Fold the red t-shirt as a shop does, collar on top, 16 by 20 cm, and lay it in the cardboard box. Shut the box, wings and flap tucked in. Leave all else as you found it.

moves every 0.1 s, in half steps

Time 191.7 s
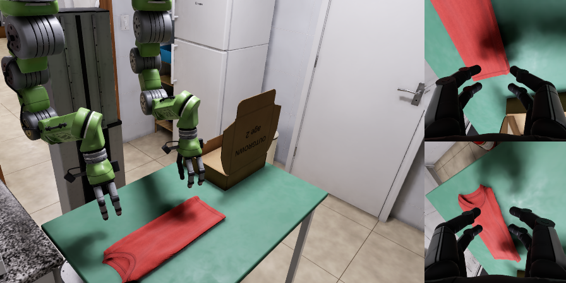C529 R438658424523595479459529586050t518467647i518533647m482533647r482467647e367623483 L494658467511598483457520588050t519533647i518467647m482467647r482533647e451621541

R515500514508530494500 L511500461509530503500
R517500513507530493500 L510500460507532504500
R516502515507532493500 L508498459509534505500
R518500516508532491500 L506498459510534504500
R519500518510532493500 L504498457510534504500
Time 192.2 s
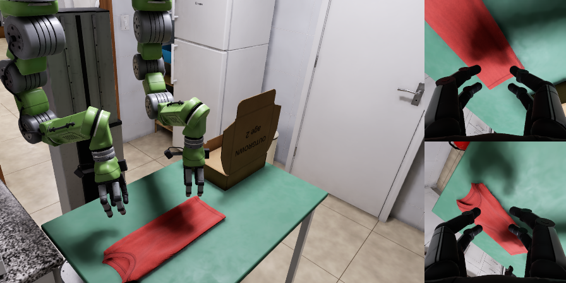C529 R443658428523595479490524597050t518467647i518533647m482533647r482467647e367625480 L496658455503600491487509599050t519533647i518467647m482467647r482533647e459618527

R519502518510532493500 L503498459509534505500
R522502518507534493500 L501498457509536505500
R522500518507534493500 L498500458510536504500
R523500519510534493500 L497498459510536504500
R523502519510534493500 L496498461509536505500
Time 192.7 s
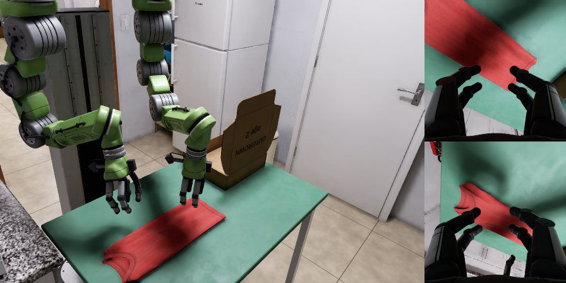C529 R449659433522595479522516596050t518467647i518533647m482533647r482467647e369626476 L496658444496600501520500598050t519533647i518467647m482467647r482533647e465613512

R528504520508532491500 L493500458506534505500
R530506520507530493500e508502494 L491504456503530506500e515492451
R538510521507528493500 L486510454502530507500
R545514522508526494500 L481516450502528507500
R549520521508526494500 L481522450502526507500
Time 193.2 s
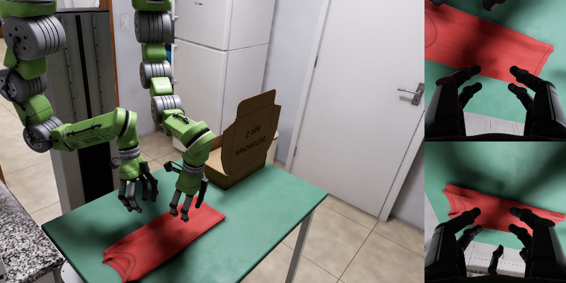C529 R459662438522595479548508588050t518467647i518533647m482533647r482467647e375627473 L493661431491599507547498588050t519533647i518467647m482467647r482533647e469610498

R547522517505524494500 L481526453502526507500
R543524513505524494500 L483528460502526507500
R534524510507524493500 L485528469500524506500
R523524508505520494500 L489526482500522506500
R513524504504516496500 L494526492499518504500
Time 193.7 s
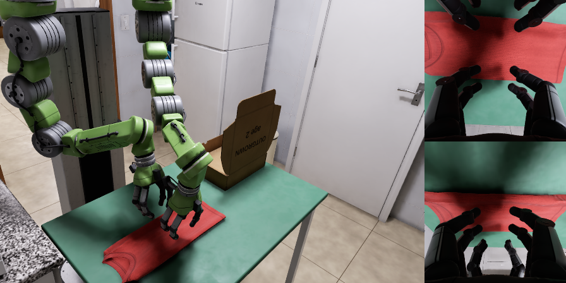C529 R469669440522595479565501576050t518467647i518533647m482533647r482467647e382629470 L489669422487598512565499576050t519533647i518467647m482467647r482533647e470606488

R506524500 L497524497
R503524500 L499526501499502501500
R503524500 L500526503
R501526499 L500524503
R501524499 L500524503
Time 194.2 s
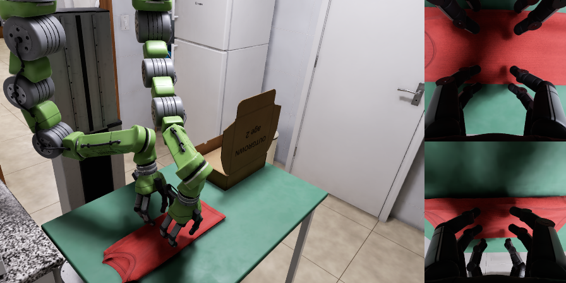C529 R470676439522595479567500574050t518467647i518533647m482533647r482467647e382630470 L489676422486598512567500574050t519533647i518467647m482467647r482533647e471606486

R500522500 L497524503
R500520503 L499520501
R500518503 L499518501
L500510503
R499502501
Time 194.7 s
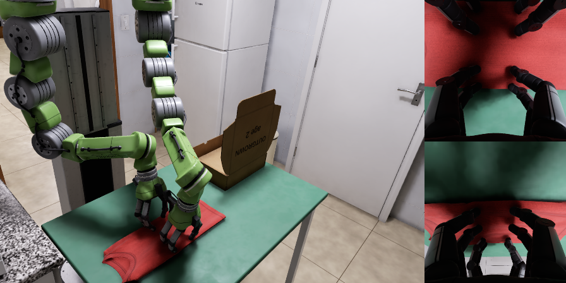C529 R470681439522595479567500574050t518467647i518533647m482533647r482467647e382631470 L489681422486598512567500574050t519533647i518467647m482467647r482533647e471606486

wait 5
R499498504
hold
hold
hold
R501500501 L499500501
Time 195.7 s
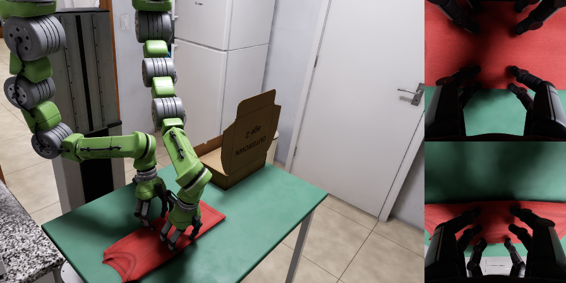C529 R470681439522595479567500574050t518467647i518533647m482533647r482467647e381631470 L489681422486598512567500574050t519533647i518467647m482467647r482533647e471607486

R501504501 L499502501
R499506501
R499506501 L500500503
R499506501 L500502503
R499506501 L500504503
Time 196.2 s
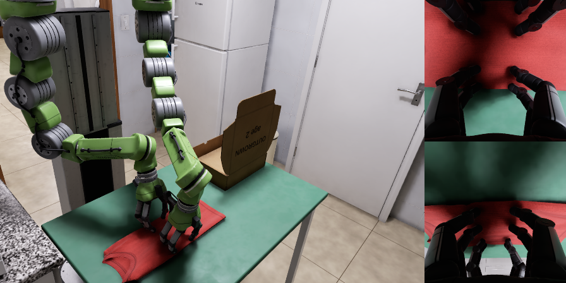C529 R470682439523595479567500574050t518467647i518533647m482533647r482467647e382631470 L489682422486598512567500574050t519533647i518467647m482467647r482533647e471606486

R499508501 L499504501
R499508501 L499504501
hold
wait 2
Rt500505500i500495500m500495500r500505500 Lt500495500i500505500m500506500r500495500
hold
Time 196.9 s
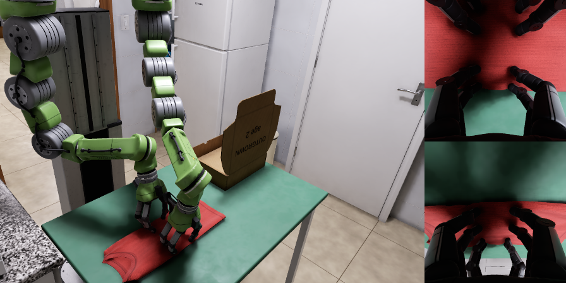C529 R470683439522595479567500574049t518468646i518533646m482533647r482467647e382631470 L489683421487598512567501574049t519532647i518467647m482467647r482533647e471606485

R499506501m500495500r500505500 Lt500495500i500505500r500495500
Rt500505500i500495500m500494500r500506500 Lt500495500i500506500m500506500r500495500
Rm500494499 L500500503t500495500i500506500m500506500r500495500
Rt500504500i500496500m500494499r500506499 L500502503t500495500i500506500m500506500r500495500
Rt500504500i500496500m500495500r500506500 Lt500495500i500506500m500506500r500495500
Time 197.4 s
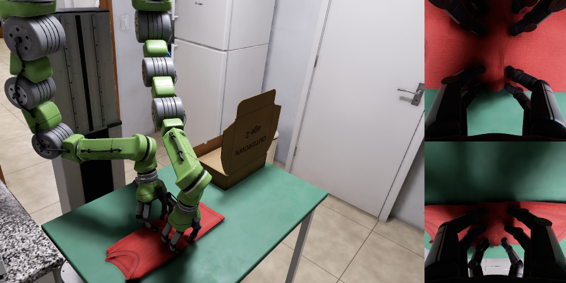C529 R470683439523595479567500574037t518474646i518528646m482524646r482475647e382631470 L489683422486598512567501574032t519524647i518476647m482476647r482525647e471606485

Rt500504500i500496500m500496500r500505500 L499502501t500495500i500506500m500506500r500495500
Rt500504500i500496500m500496500r500505500 L499504501t500495500i500506500m500506500r500495500
Rt500504500i500496500m500495500r500505500 Lt500495500i500506500m500506500r500495500
Rt501504500i500496500r500505500 Lt500495500i500506500m500506500r500495500
Rt501504500i500496500m500496500r500505500 L500504503t500495500i500506500m500506500r500495500
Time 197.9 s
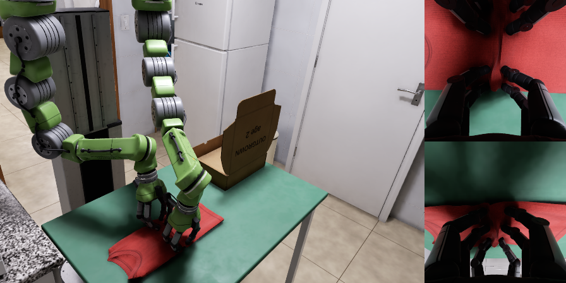C529 R470683439523595479567500574028t518479646i518523646m482518646r482483647e382631470 L489683421487598511567501574016t519516647i518484647m482483647r482519646e471606485

R499508501t501504500i500496500m500495500r500505500 Lt500494500i500506500m500506500r500495500
Rt500504500m500495500r500505500 Lt500494499i500506499m500506499r500495500
R497506503t500504501i500496501m500495500r500505500 Lt500494499i500507499m500506499r500495500
Rm500495500r500505500 Lt500494500i500507499m500506500r500495500
Rt500504500i500496500m500495500r500505500 Lr500495500
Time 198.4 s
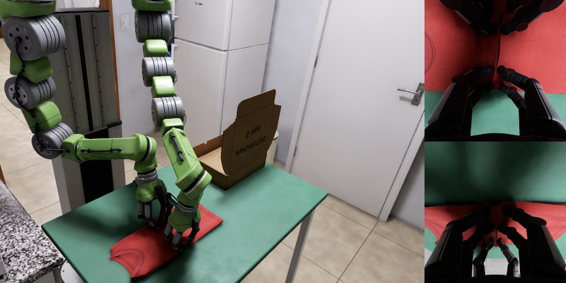C529 R470682439523595479567500574019t518484647i518520647m482512647r482490647e382631470 L489683421487598511567500574005t519510647i518490648m482489647r482514647e471606485

Rt500505500i500495500m500495500r500505500 Lt500494500i500507499m500506500r500495500
Rt500506500i500495500m500495500r500506500 Lt500498499i500508499m500507500r500494500
Ri500495500m500494500r500506500 Li500504498m500507499
Rt501505500i500495500m500493499r500507499 L497504503m500508499r500496500
R497506500t501506500i500494500m500492499 Lt500490496i500513494m500511494r500490495
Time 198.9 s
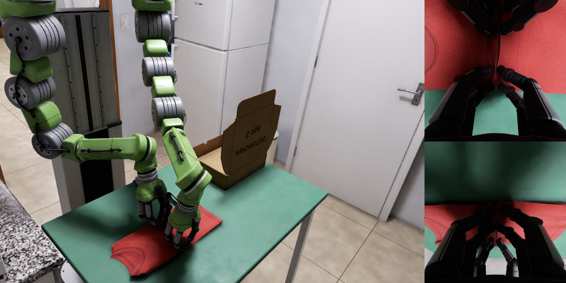C529 R470682439523595479567500574010t518489647i518515647m482509649r482493649e382631470 L489683421487598511567500574003t519510648i518490648m482493648r482512648e471606485

Rt501504500m500495498r500505498 Lt500484493i500521490m500519489r500482491
Rt500500499i500494500 Lt500480490i500528485m500525484r500475486
R497508503t500506497i500493497m500489495r500511495
Rt500512495i500484493m500480491r500520491 Lm500524486r500476488
R497506503t500518492i500477488m500472485r500527485
Rt500519491i500476488m500470483r500529483
R497506503
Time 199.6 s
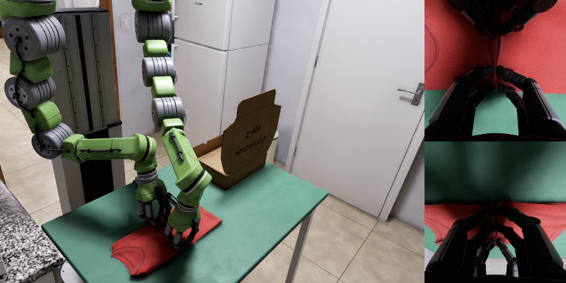C529 R470682439523595479567500574004t518492647i518512646m482508649r482494648e382631470 L489683421487598511567500574001t519508647i518491648m482494647r482511647e471606485

R497508503 L499504504
hold
hold
L499506501
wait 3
R499502501 L499500504
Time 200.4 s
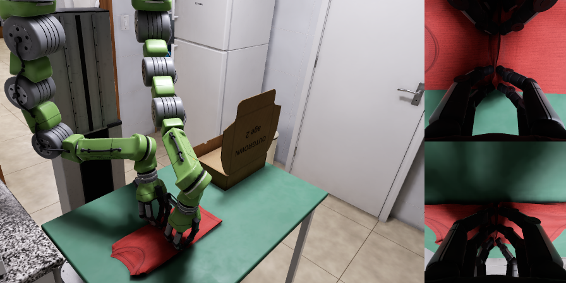C529 R470682439523595479567500574004t518492647i518512646m482508649r482494648e382631470 L489683421487598511567500574001t519508647i518491648m482494647r482511647e471606485

R499498501 L499494504
R497492503 L500488503500500500500
R497486503499502499500 L500484503
R497482503 L497480503
R499480501 L497478503
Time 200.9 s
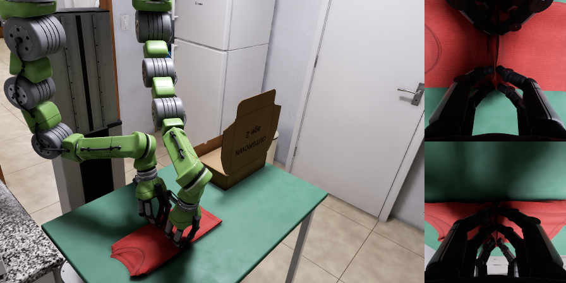C529 R470681439523595479567500574004t518492647i518512646m482508649r482494648e381631470 L489681422487598512567500574001t519508647i518491648m482494647r482511647e471607486

R499478501 L499478504
R499478501 L500476503499500499500
R499478501 L500476503
R501476501 L499476501
R500476503499500499500 L499474501
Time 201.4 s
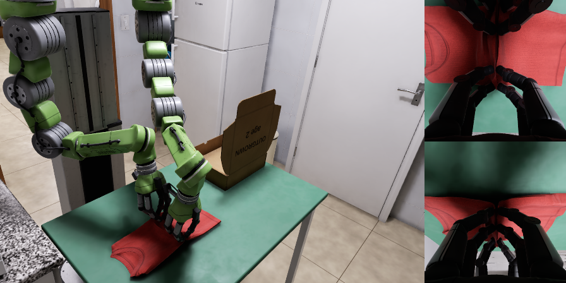C529 R470675439523595479567500574004t518492647i518512646m482508649r482494648e382630470 L489675422487599511567500574001t519508647i518491648m482494647r482511647e470607487

R499476501 L499476504500500497500
R499476501497500497500 L500474503
R499476501 L499474501499500499500
R497476503499500499500 L497476503499500499500
R500476503500500497500 L500476503497500497500
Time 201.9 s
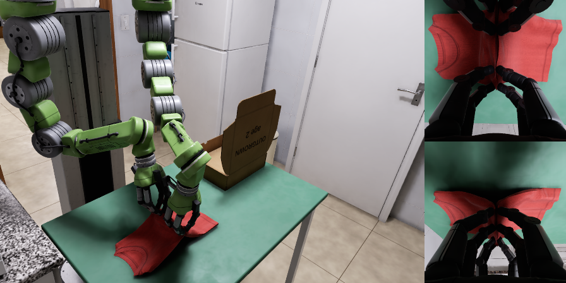C529 R470668439525594477567500574004t518492647i518512646m482508649r482494648e382630470 L489668422489599510567500574001t519508647i518491648m482494647r482511647e469606488

R500476503497500497500 L499476501
R499478501t500517491 L497478503499500499500
R499480501499500499500 L499478501
R500480503 L500478503499500499500
R499482501499500499500 L500480503
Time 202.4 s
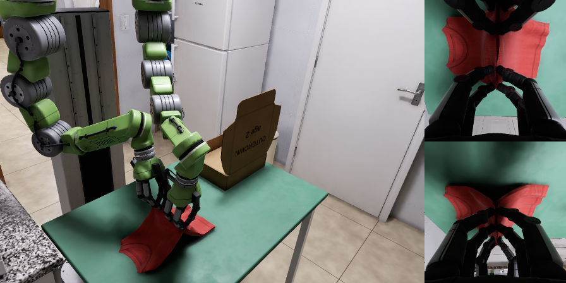C529 R470662439526593476567500574004t518492647i518512646m482508649r482494648e382629470 L489662422491599508567500574001t519508647i518491648m482494647r482511647e469605489

R499484501 L500482503499500499500
R500484503499500499500 L499484501
R500486503 L497488503
R500492503499500499500 L499492501
hold
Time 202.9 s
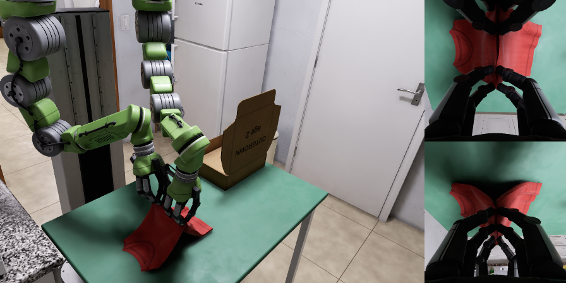C529 R470659439527593475567500574004t518492647i518512646m482508649r482494648e383629470 L489659422491599507567500574001t519508647i518491648m482494647r482511647e469605490

hold
hold
L499498504499500499500
hold
hold
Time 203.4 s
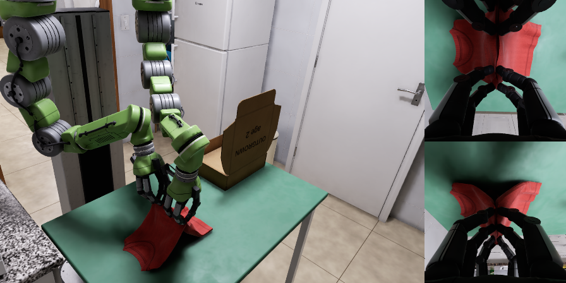C529 R470659439528593475567500574004t518492647i518512646m482508649r482494648e383629470 L489659422492599507567500574001t519508647i518491648m482494647r482511647e468605490

L499498501
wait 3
R499490501499500499500 L499490501
R499482501 L499482501499500499500
R497478503497500497500 L499476504498500496500
R499476504 L499474504497500494500
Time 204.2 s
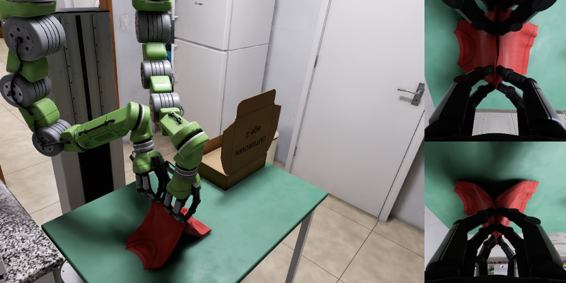C529 R470656439529592474567500574004t518492647i518512646m482508649r482494648e383628470 L489656422493600506567500574001t519508647i518491648m482494647r482511647e468604490

R499474504497500497500 L497474503
R499472501497500497500 L499472501497502497500
R499470501497500497500 L499470501497502497500
R499470501497500497500 L499470501496500496500
R500470503496500496500 L499470504496498496500
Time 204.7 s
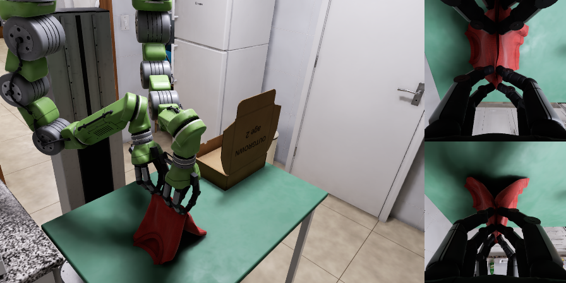C529 R470650439531591472567500574004t518492647i518512646m482508649r482494648e383627470 L489649422496600504568500574001t519508647i518491648m482494647r482511647e467603491

R500466503494498497500 L499466504496496499500
R497464503493494502500 L500464506493494502500
R496462502492490506500 L500460506492492503500
R494460500492490506500 L500460508490490505500
R494460500490490505500 L502460510489488506500
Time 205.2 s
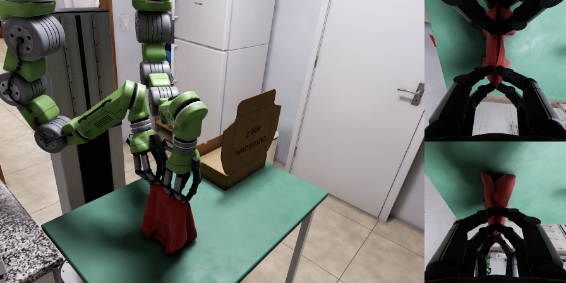C529 R469640439531590468563505577004t518492647i518512646m482508649r482494648e386624470 L489640422496600497564505577001t519508647i518491648m482494647r482511647e467600494

R493464502489488506500 L500464511489488506500
R493468502489486506500 L500470511490488505500
R494474500492486506500 L500476511492486503500
R494480500492486506500 L500480511493484505500
R494482500493484505500 L501482514493484505500
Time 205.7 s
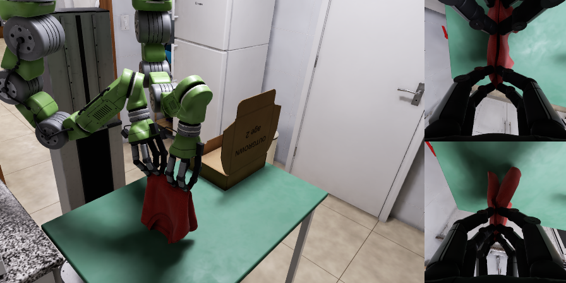C529 R468632438531588464552516584003t519492647i518512646m482508649r482494648e387621469 L489631425492599486552516584001t518508647i518491648m482494647r482511646e467599499

R494484500493482505500 L502484515493482505500
R494484500493482505500m500471484 L502484515493482505500
R494486503493482505500 L499484516495482506500
R496486502493482505500 L501486517495482506500
R494486500493482505500r500528484 L502488518494482503500
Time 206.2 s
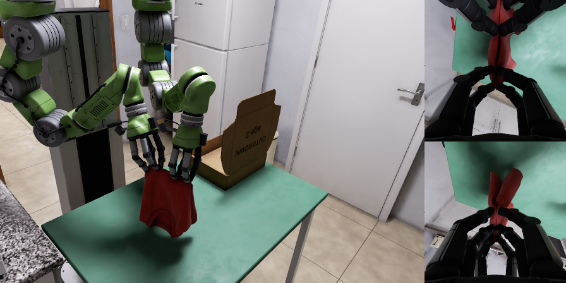C529 R467628438533587464539522590003t519492647i518512646m482508649r482494648e385619470 L490628428491598480539522590001t518508647i518491648m482494647r482511646e467599505

R494488500493482505500 L502488518494482503500
R494488500493482505500 L499488518493482505500
R494488500493482505500 L501488520493482505500
R496488502494482503500 L501490520493482505500
R496490502494480503500 L501490520493480505500
